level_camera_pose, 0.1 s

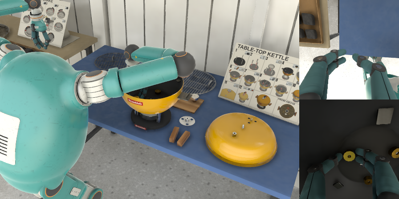R -69 867 1269, 4 100 -1, 85 -3 52, 32, tips 0 -25 146, 12 23 146, -12 24 147. L -566 736 1561, 1 100 0, 87 -1 -49, 14, tips 0 16 145, 12 -15 146, -12 -15 146. Base. Camera 987, 0 57 82, 100 1 0
R483717567504600499585497552032t500500500i500500500m500500500 L358684640501600500587499451014t500500500i500500500m500500500 B500500500

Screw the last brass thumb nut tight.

R483717567504600499548499587032 L358684640501600500587499451015
